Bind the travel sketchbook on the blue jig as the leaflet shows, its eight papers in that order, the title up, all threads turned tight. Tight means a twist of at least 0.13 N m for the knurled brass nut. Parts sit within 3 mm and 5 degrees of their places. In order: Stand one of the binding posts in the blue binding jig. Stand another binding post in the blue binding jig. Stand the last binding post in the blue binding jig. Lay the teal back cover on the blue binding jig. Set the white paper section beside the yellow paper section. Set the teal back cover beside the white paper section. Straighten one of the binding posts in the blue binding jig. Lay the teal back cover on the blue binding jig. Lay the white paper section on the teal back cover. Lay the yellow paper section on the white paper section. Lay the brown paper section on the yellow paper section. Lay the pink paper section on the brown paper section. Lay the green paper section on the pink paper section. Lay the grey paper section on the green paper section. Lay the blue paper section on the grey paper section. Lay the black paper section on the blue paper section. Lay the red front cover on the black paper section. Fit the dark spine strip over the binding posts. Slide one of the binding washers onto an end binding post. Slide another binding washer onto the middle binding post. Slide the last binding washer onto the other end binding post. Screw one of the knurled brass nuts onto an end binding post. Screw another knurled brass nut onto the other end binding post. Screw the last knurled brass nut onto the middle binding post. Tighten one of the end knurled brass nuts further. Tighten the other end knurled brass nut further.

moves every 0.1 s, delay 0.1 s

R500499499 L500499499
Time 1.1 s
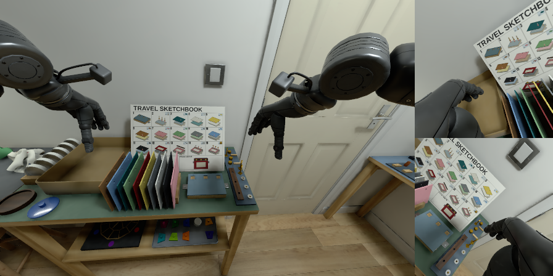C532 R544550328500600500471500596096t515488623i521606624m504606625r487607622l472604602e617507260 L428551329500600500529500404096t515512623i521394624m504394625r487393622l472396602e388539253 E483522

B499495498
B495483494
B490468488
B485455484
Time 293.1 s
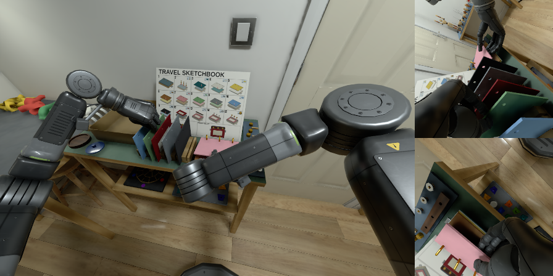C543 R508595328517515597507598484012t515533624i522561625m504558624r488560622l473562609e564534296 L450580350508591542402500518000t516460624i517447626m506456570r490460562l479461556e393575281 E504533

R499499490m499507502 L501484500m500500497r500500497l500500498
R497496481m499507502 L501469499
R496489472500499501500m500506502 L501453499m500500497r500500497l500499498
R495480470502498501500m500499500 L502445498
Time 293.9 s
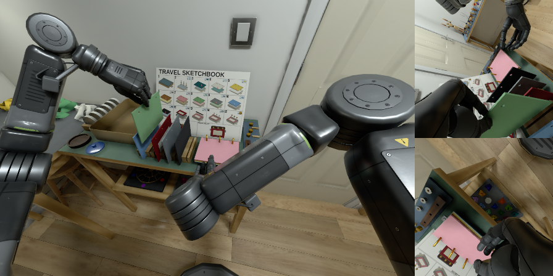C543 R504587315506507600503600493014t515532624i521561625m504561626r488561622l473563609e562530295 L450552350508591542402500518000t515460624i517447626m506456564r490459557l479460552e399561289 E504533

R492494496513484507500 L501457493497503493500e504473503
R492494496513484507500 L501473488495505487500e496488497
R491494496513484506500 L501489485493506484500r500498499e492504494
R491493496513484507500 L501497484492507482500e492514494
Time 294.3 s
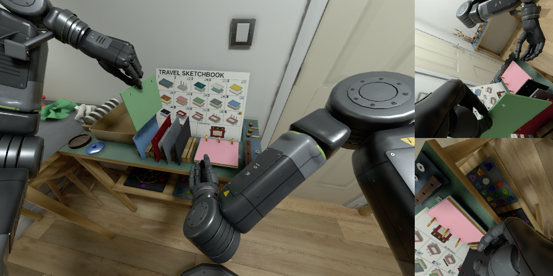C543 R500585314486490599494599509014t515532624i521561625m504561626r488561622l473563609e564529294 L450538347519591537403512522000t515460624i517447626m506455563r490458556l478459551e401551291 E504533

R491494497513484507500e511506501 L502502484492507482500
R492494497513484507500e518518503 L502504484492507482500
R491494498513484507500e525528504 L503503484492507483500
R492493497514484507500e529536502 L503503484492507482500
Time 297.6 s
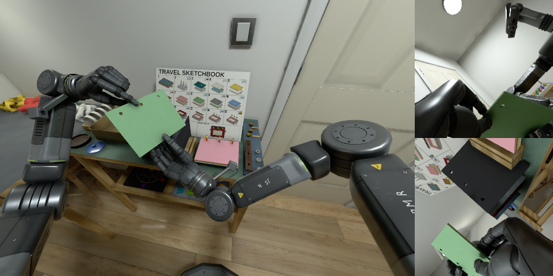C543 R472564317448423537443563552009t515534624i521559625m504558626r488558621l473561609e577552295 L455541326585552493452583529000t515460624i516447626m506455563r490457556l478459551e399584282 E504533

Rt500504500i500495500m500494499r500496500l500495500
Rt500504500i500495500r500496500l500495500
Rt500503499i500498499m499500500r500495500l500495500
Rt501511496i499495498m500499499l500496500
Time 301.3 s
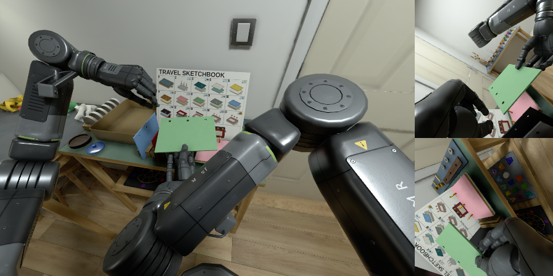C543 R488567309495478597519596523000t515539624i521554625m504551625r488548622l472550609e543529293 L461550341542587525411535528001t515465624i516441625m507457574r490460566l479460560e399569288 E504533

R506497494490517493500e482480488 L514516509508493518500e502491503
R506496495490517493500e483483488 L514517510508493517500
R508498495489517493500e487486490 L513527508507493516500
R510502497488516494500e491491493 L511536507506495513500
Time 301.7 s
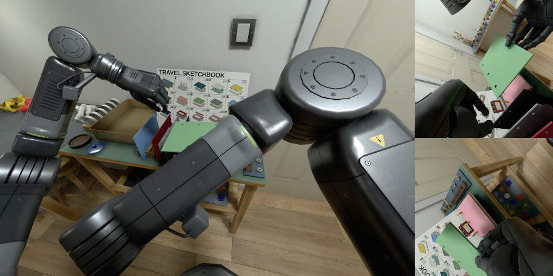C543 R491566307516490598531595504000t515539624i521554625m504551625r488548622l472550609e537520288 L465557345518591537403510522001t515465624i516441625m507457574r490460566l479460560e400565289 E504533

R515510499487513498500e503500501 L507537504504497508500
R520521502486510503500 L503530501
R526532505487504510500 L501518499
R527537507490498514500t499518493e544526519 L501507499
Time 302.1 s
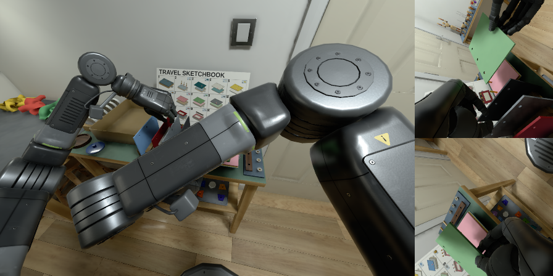C543 R497572307532507595531593482000t515539624i521554625m504551625r488548622l472550609e537520288 L466570347508591542402500518001t515465624i516441625m507457574r490460566l479460560e400569288 E504533

R524534506493495514500e545532518
R519527504496494512500e539529513
R510515502498496507500
hold
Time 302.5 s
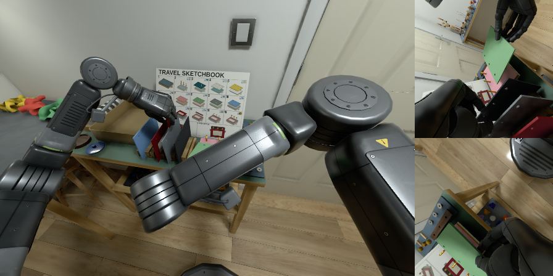C543 R505585309523521595516596475000t515539624i521554625m504551625r488548622l472550609e553530295 L466571347508590542402500518001t515465624i516441625m507457574r490460566l479460560e399571287 E504533

R500500499
hold
hold
R505498512505497501500e505486496
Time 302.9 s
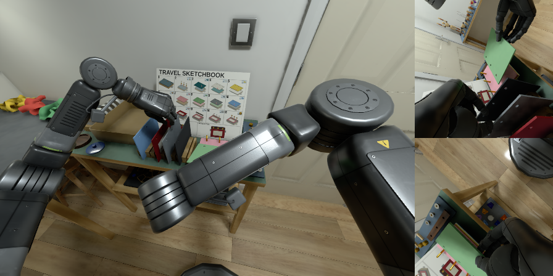C543 R505586310523521595516596475000t515539624i521554625m504551625r488548622l472550609e555532295 L466571347508590542402500518001t515465624i516441625m507457574r490460566l479460560e399571287 E504533

R508497526509494501500e513481495
R510496535510494501500e518485496
R509499534e516498499
R507503529e512501500
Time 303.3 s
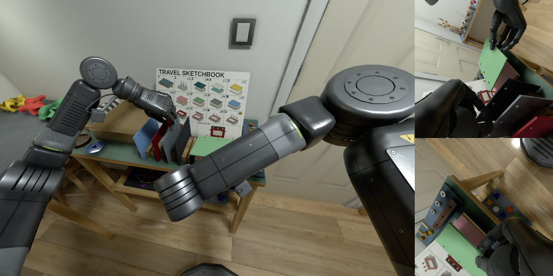C543 R507585319517512598516598485000t515539624i521554625m504551625r488548622l472550609e559526294 L466571347508590542402500518001t515465624i516441625m507457574r490460566l479460560e399570287 E504533

R506505523501500500500e509504501
R503505511
R502502504
hold
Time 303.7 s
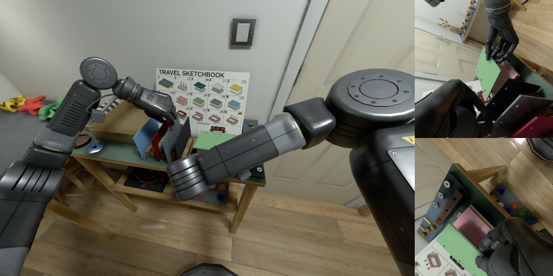C543 R508587327517511598516598486000t515539624i521554625m504551625r488548622l472550609e562528294 L466571347508590542402500518001t515465624i516441625m507457574r490460566l479460560e399571287 E504533

hold
hold
R501502499
R500506499
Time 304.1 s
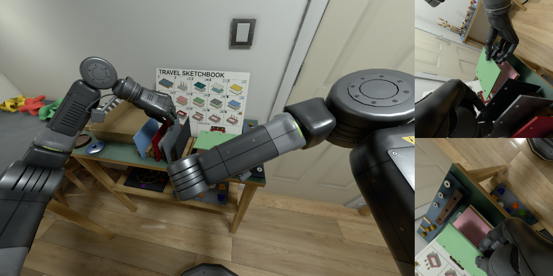C543 R509587327517511598516598486000t515539624i521554625m504551625r488548622l472550609e562528294 L466571347508590542402500518001t515465624i516441625m507457574r490460566l479460560e399571287 E504533

R500509499
R500508499
R501507498
R501506498
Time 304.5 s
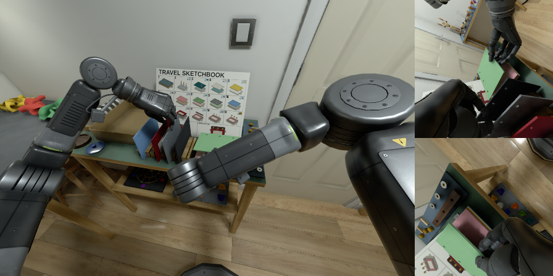C543 R508591327517511598516598486000t515539624i521554625m504551625r488548622l472550609e562530295 L466571347508590542402500518001t515465624i516441625m507457574r490460566l479460560e399571287 E504533

hold
R501501499
hold
hold
R501504500499499500500 L501508500
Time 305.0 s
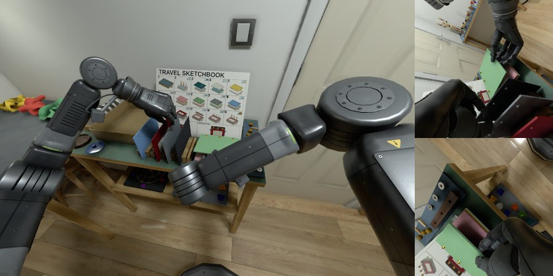C543 R508592327517511598516598486000t515539624i521554625m504551625r488548622l472550609e561531295 L466571347508590542402500518001t515465624i516441625m507457574r490460566l479460560e399571287 E504533

R500508501497499501500 L501517500500500501500
R500508501 L500524500
L501520500
L500512499
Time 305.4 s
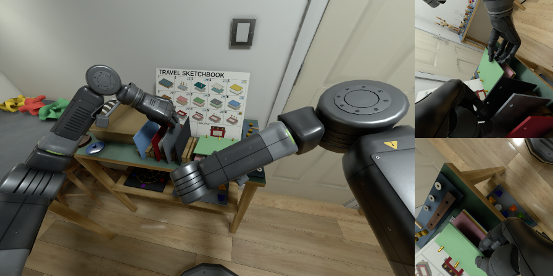C543 R508595327516514598515597483000t515539624i521554625m504551625r488548622l472550609e562533295 L466577347508591542402500519001t515465624i516441625m507457574r490460566l479460560e399573286 E504533

L501504499
hold
Rt499513495i499491497m501497499 Lt500498500i500502500
Rt500505499i500497499m500499500r500499500 Lt500496500i500504500
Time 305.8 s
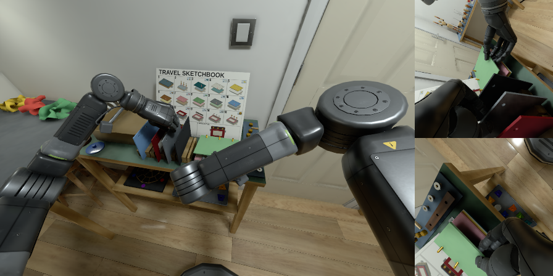C543 R508595327516514598515597484000t515539624i521554625m504551625r488548622l472550609e562533295 L466580348507591542402500519001t515465624i516441625m507457574r490460566l479460560e398575285 E504533

Rt500499500i500501500m500501500r500501500l500501500
Rt500499500i500501500r500502500l500502500 Lt500496500i500504500
Rt500498500i500502500m500502500r500503500l500503500 Lt500496500i500504500
Rt500498500i500502500m500503500r500503500l500503500 Lt500501500i500502500
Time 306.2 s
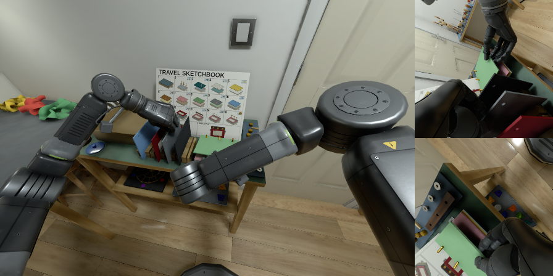C543 R508595327516514598515597484002t515538624i521556626m504552625r488549622l472550609e562533295 L466580348507591542402500519000t515462624i516445625m507457574r490460566l479460560e398575285 E504533

Rt500495500i500505500m500507500r500507500l500505500 Lt501495498i501506498m500500499r500500499l500500499
Rt500496500r500510500l500511500 Lt501489495i502511495m500500497r500500497l500500497
Rt500498500m500507501r500508500l500509500 Lt502484494i503514494
Rm500507502r500505500 Lm500500497r500500497
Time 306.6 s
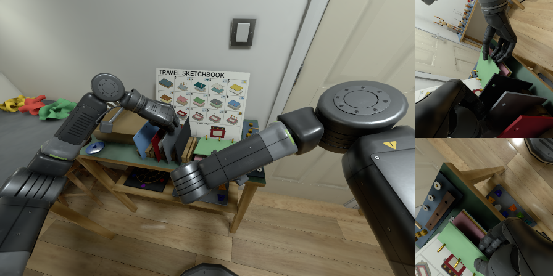C543 R508595328516514598515598484009t515533624i521560626m504555624r488556622l472557609e562533295 L466580348507591542402500518000t515461624i516447625m507456573r490460565l479460558e398575285 E504533

R501500497m500508502l500502500 L501496499m500500497r500500497l501499498
R500499490m500508502 L501484499m500500497r500500497l501499498
R499496480m500508502 L501469499i501514494m500500497r500500497l500499498
R497488472m500507502 L501454499m500500497r500500497l500500498
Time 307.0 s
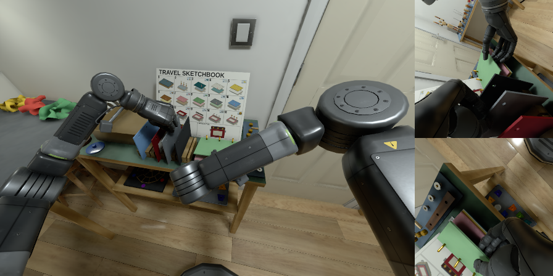C543 R508595327516514598515598484012t515533624i521561626m504558624r488561622l472563609e562532295 L466579348508591542402500518000t516460624i518447625m507456569r490460561l479460555e398574285 E504533

R495480469502498501500i500499499m500499500 L501446498
R492479474505494503500m500497499 L501440498m500500497r500499498l500500498
R492484482509489506500m500496499 L501439498
R492489490512485507500 L501440498500500499500
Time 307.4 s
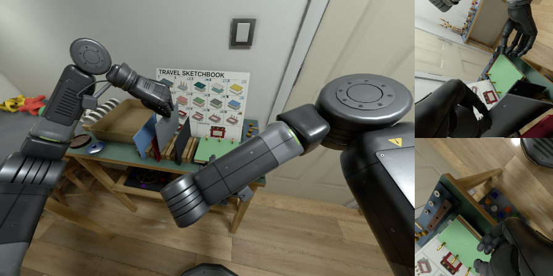C543 R506589316512512599514598486013t515533624i521560625m504563626r488561622l472563609e559529295 L466560347508591542402500519000t515460624i517447625m507456566r491460558l479459553e402564291 E504533

R492492495513484508500 L501444497499500498500m500499498r499499499l500499498
R491493496513484508500 L497457493497502493500
R491494496512484508500 L493473489495505488500
R491494496512484508500 L490490487493507484500r500499499
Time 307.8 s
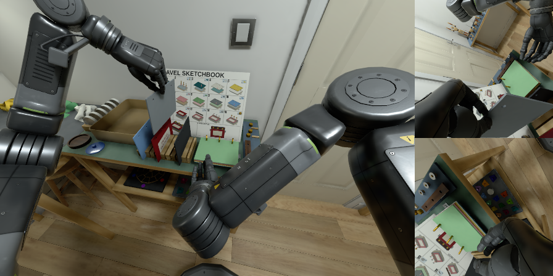C543 R501585314492496600505600504012t515533624i521560625m504561625r488561622l472563609e561527294 L466540346511591540402504519000t515460624i517447625m507455563r490459557l478458551e407552295 E504533

R491494497512483508500 L489498487492507482500e488518492
R491494497513483508500 L490503486492507482500
R492494497513484508500e517517503 L491502486492507482500
R491494497512484508500e524530504 L492503486492507483500
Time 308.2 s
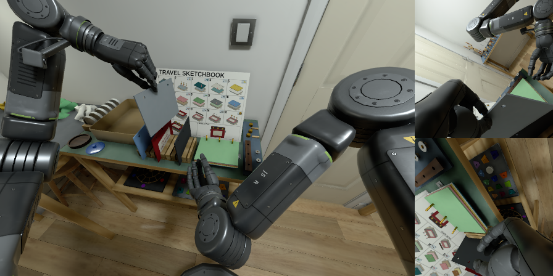C543 R497583313472479594492598520012t515533624i521560625m504560625r488561622l472563609e565528294 L463538341535589529407527526000t515460624i517447625m507455563r490458556l478458551e403558292 E504533

R492494498512484508500e531539503 L492503487492507482500
R492494498513484508500e530533501 L491503486492507482500
R491494498513484508500e523524498 L490503486492507482500
R490493497513484508500e517513497 L491504486492507483500
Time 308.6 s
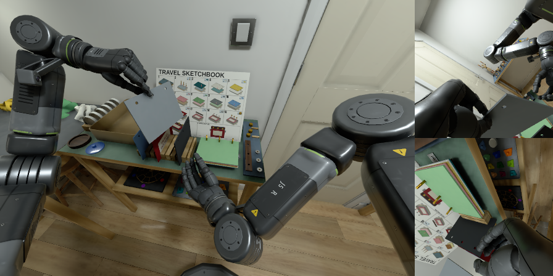C543 R493580312457461582476592531012t515533624i521560625m504560625r488561622l472563609e575539295 L460539336557580516419551530000t515460624i517447625m507455563r490458556l478458551e400567289 E504533

R490493498513484508500e515507497 L492504486493507483500t504486495r500499499
R490494498513483508500e514506497 L492505486493507483500
R490493499513483508500e513508497 L492504487493507483500
R488490501513484508500e517515496 L493503488493506485500
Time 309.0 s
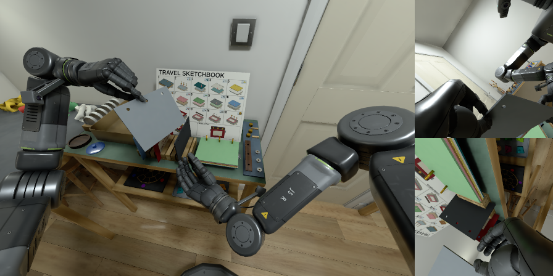C543 R488577311447444564460583539012t515533624i521560625m504560625r488561622l472563609e581544294 L457540331575566503436571531000t515460624i517447625m507455563r490457556l478458551e399577285 E504533

R486488502512485508500e515515497 L495503490494505487500
R484483506509489506500e506505499 L498501493
R483481507505493503500e496495501
R488484506 L500498498500501500500
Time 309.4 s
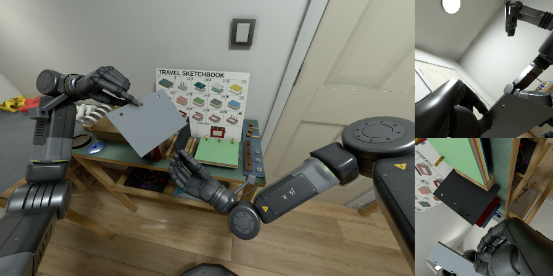C543 R483573311443430544444572541012t515533624i521560625m504560625r488561622l472563609e585548293 L455541327585552494451582529000t515460624i517447625m507455563r490457556l478458550e400585282 E504533

R495492502
hold
hold
hold
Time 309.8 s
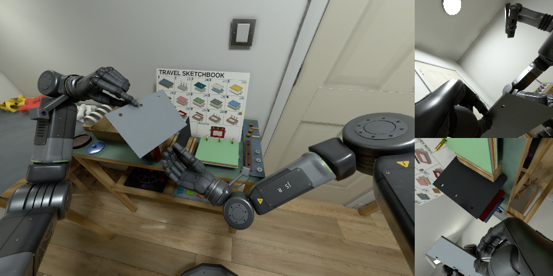C543 R479569313443429541443571541012t515533624i521560625m504560625r488561622l472563609e584546293 L455541327585552493452582529000t515460624i517447625m507455563r490457556l478458550e400584282 E504533

R491494502503501502500
R482489505505503504500
R479484508
R484484508
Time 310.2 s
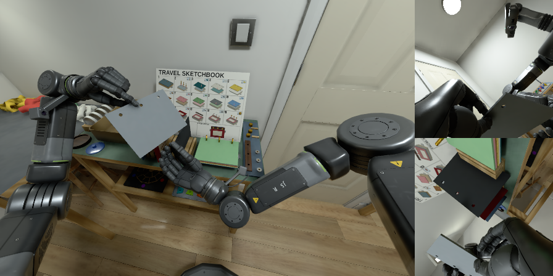C543 R476568314445427540442568544012t515533624i521560625m504560625r488561622l472563609e580548295 L455541327585552493451582529000t515460624i517447625m507455563r490457556l478458550e400584282 E504533

R493487505
hold
hold
R501499499t500503500i500498500m500498500r500497500l500496500
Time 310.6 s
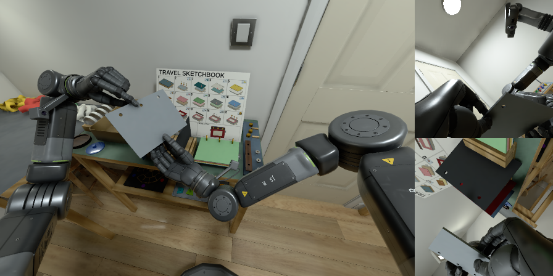C543 R472563316446426540441567546012t515533624i521560625m504560625r488561622l472563609e577546295 L455541327585552493451582529000t515460624i517447625m507455563r490457556l478458550e400584282 E504533

Rt500505500i500496500m500495500r500495500l500494500
Rl500494500
Rt500505500i500496500m500495500r500495500l501494500
Rt500505500i500496500m500495500r500495500l501495500
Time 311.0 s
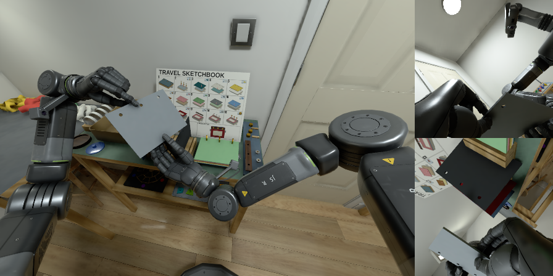C543 R472563316446426540441567546005t515537624i521557625m504557625r488557622l472558609e577546295 L455541327585552493451582529000t515460624i517447625m507455563r490457556l478458550e400584282 E504533

Rt500505500i500496500m500495500r500495500
Rt500502499i500498500m500499499r500496500
Rt500510496i500497498m500499498r500496500l500498500
Rt501517493i499493497m500497498r500498500
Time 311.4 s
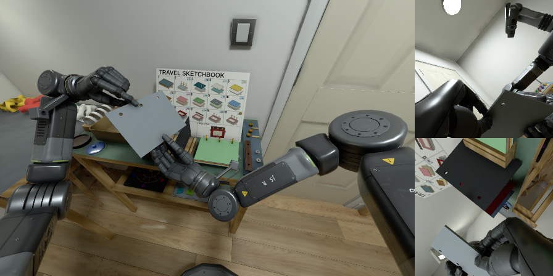C543 R472563316446426540441567546001t515538625i521555626m504553626r488552622l473553610e577546295 L455541327585552493451582529000t516460624i517447625m507455563r490457556l478458550e400584282 E504533

Rt502522491i499490496m500495498r500497499
Ri499489496r500496498 Lt503490497i501511496
Rt501519492 Lt501497499i500504499
Lt500501500i501500500
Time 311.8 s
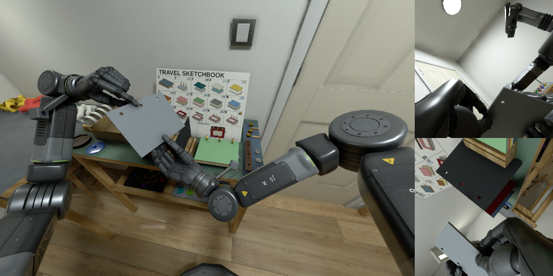C543 R472563316446426540442567546000t516541624i521555625m504553625r487551622l473551610e577546295 L455541327585552493451582529000t516460624i517446625m507455563r490457556l478458550e400584282 E504533

Lt500502500i501499500
Lt500502500i500499500
hold
Li500499499
hold
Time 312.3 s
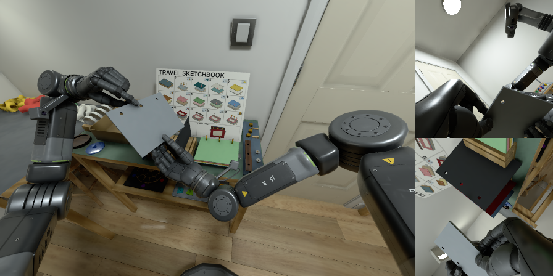C543 R472563316446426540442567546000t516541624i521555626m504553625r487550622l473551610e577546295 L455541327585552493451582529000t516462624i517444626m507455563r490457556l478458550e400584282 E504533

R502500498 L500497500
R508507493499503499500e500503500 L494490504500499501500
R515514488497506498500e501506500 L488484510501499503500m500500502r500501502l500501501
R516512488495511495500 L487488513504497508500t500501500i499499500m500503504r500502506l501502505
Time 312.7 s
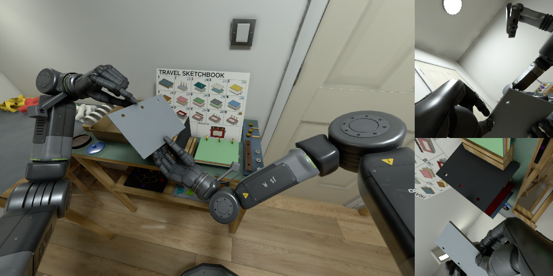C543 R474565315446427542443568546000t516541624i521555626m504553625r487550622l473551610e577547295 L453540328585553494451582529000t516462624i517444625m507455563r490457556l478458551e400584283 E504533

R513504491493514494500e496504502 L489499515506495514500t500502501i499498501m500501507r500501504l500501504
R508497493491517493500t500519492i499488495e492507503 L492508514508493517500m500500504r500501503l501502504
R507497493490517492500e487507503 L493511513508493518500m500500503r500501505l500501504
R507497492490517492500e481501504 L494512512508493518500t500501500m500500502l501501504
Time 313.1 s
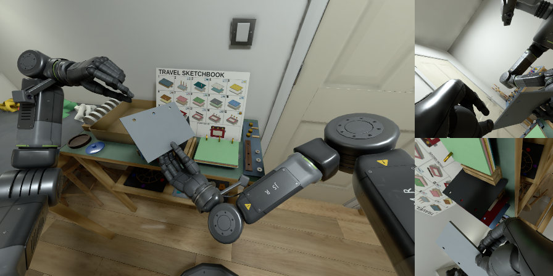C543 R478567313450436558458577548000t516541624i520555625m504553625r487550622l473551610e576548296 L448540334575567503436570531000t516464625i516441626m507457569r490459561l479461555e399574286 E504533

R508497493491517492500 L494513513508493518500r500500504
R507496493491517492500 L495513513508493517500m500500502
R507496494491517492500 L495513513508493517500m500500502r500500501l500500501
R507496494491517492500 L495513512508493517500m500500502
